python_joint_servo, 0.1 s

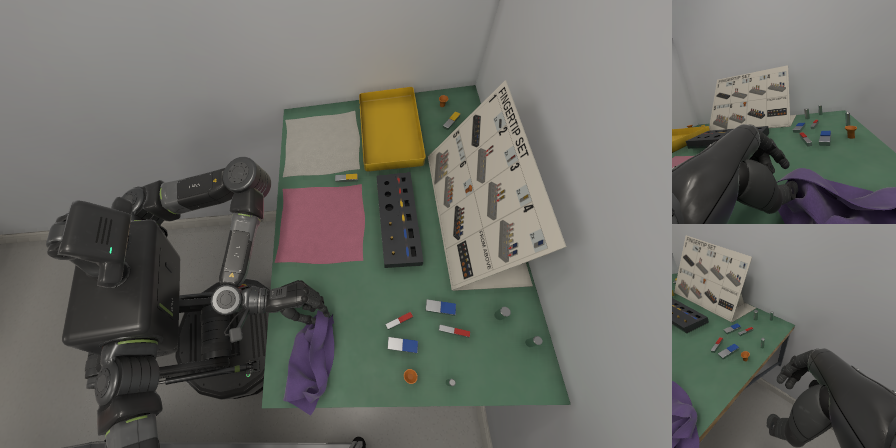R joints 131 73 -73 65 104 -93 8, 526 -500 203, 0 42 -91, 100 0 -1, 42, tips 15 18 124, 24 75 125, 7 75 125, -10 40 66, -22 39 60. L joints 115 -2 -97 110 25 -96 135, 518 -167 44, 54 -43 -73, -84 -26 -47, 9, tips 15 -30 124, 16 -64 126, 6 -43 75, -10 -40 66, -21 -39 60. Torso joints 114. Base. Camera 641 -347 846, -4 46 -89, 97 -20 -14
right.servo_j([2.288, 1.268, -1.282, 1.139, 1.822, -1.627, 0.145])
right.gripper.move(0.042)
right.move_thumb(0.015, 0.018, 0.124)
right.move_index(0.024, 0.075, 0.125)
right.move_middle(0.007, 0.075, 0.125)
right.move_ring(-0.010, 0.040, 0.066)
right.move_little(-0.022, 0.039, 0.060)
left.servo_j([2.015, -0.043, -1.698, 1.917, 0.438, -1.684, 2.353])
left.gripper.move(0.009)
left.move_thumb(0.015, -0.030, 0.124)
left.move_index(0.016, -0.064, 0.126)
left.move_middle(0.006, -0.043, 0.075)
left.move_ring(-0.010, -0.040, 0.066)
left.move_little(-0.021, -0.039, 0.060)
torso.move(0.114)
base.move(0.000, 0.000, 0.000)

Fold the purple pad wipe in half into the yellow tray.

right.gripper.move(0.041)
right.move_middle(0.006, 0.075, 0.125)
right.move_ring(-0.010, 0.040, 0.065)
right.move_little(-0.021, 0.039, 0.060)
left.gripper.move(0.000)
left.move_thumb(0.015, -0.036, 0.124)
left.move_index(0.016, -0.059, 0.125)
left.move_ring(-0.010, -0.041, 0.066)
left.move_little(-0.020, -0.039, 0.060)
